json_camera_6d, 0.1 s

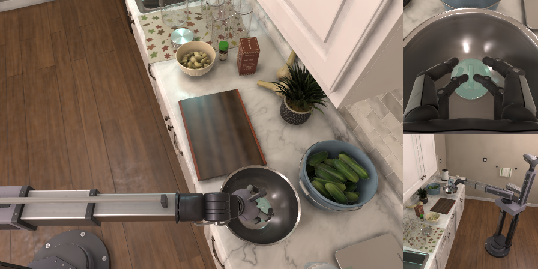R 193 228 939, 63 16 76, 37 80 -47, 43, tips 18 -30 147, 18 30 146, -18 12 144, -18 -12 144. Camera 1939, -1 -50 -86
{"arm": {"position": [0.193, 0.228, 0.939], "rotation": [0.686, -0.579, -0.441, 0.371, 0.800, -0.473], "gripper": 0.043, "thumb": [0.018, -0.030, 0.147], "index": [0.018, 0.030, 0.146], "middle": [-0.018, 0.012, 0.144], "ring": [-0.018, -0.012, 0.144]}}

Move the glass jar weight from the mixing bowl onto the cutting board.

{"arm": {"position": [0.192, 0.213, 0.915], "rotation": [0.683, -0.579, -0.445, 0.370, 0.800, -0.472], "gripper": 0.043, "thumb": [0.018, -0.030, 0.147], "index": [0.018, 0.030, 0.146], "middle": [-0.018, -0.001, 0.139], "ring": [-0.018, 0.001, 0.139]}}
